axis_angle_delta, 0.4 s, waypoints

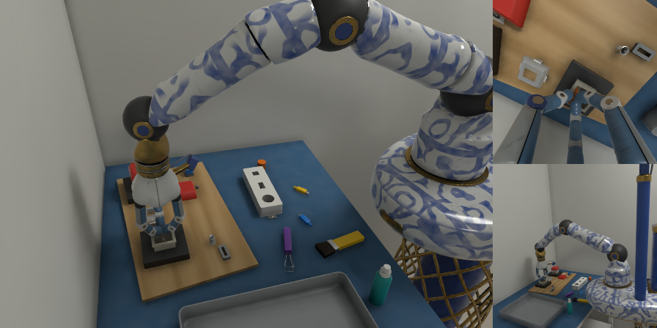R 626 -179 61, 0 -5 -100, 14 99 -5, 3, tips 0 -12 146, 6 5 144, -6 5 144. Base. Camera 727 391 601, -38 -73 -57, -89 45 1

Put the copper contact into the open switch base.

position: 0.0 0.0 0.1; gripper: 4.2; thumb: 0.0 -1.7 0.0; index: 1.9 0.9 0.2; middle: -1.9 0.9 0.2
base: 0.0 0.0 0.0
